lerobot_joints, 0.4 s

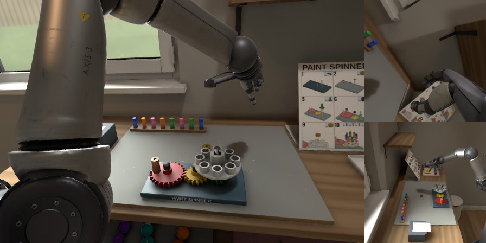R joints 153 8 -69 105 -77 27 68, 359 -601 228, 10 -40 -91, 78 -54 32, 43, tips 12 11 105, 20 67 105, 5 67 106, -9 34 55. Torso joints 695. Base. Camera -146 -245 435, 87 -25 -43, -30 -95 -6
{"j1.pos": 153.2, "j2.pos": 8.4, "j3.pos": -68.6, "j4.pos": 104.8, "j5.pos": -76.9, "j6.pos": 26.6, "j7.pos": 68.1, "grip.pos": 54, "thumb_x.pos": 12.2, "thumb_y.pos": 11.2, "thumb_z.pos": 104.7, "index_x.pos": 20.2, "index_y.pos": 66.8, "index_z.pos": 105.4, "middle_x.pos": 5.1, "middle_y.pos": 67.2, "middle_z.pos": 105.6, "ring_x.pos": -8.9, "ring_y.pos": 34.0, "ring_z.pos": 55.5, "t1.pos": 694.7, "forward.pos": 0.0, "left.pos": 0.0, "turn_left.pos": 0.0}

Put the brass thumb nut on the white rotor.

{"j1.pos": 144.0, "j2.pos": 4.7, "j3.pos": -67.4, "j4.pos": 99.3, "j5.pos": -97.2, "j6.pos": 48.2, "j7.pos": 94.0, "grip.pos": 54, "thumb_x.pos": 12.2, "thumb_y.pos": 11.2, "thumb_z.pos": 104.7, "index_x.pos": 20.2, "index_y.pos": 66.9, "index_z.pos": 105.4, "middle_x.pos": 5.1, "middle_y.pos": 67.2, "middle_z.pos": 105.5, "ring_x.pos": -8.9, "ring_y.pos": 34.0, "ring_z.pos": 55.6, "t1.pos": 694.4, "forward.pos": 0.0, "left.pos": 0.0, "turn_left.pos": 0.0}
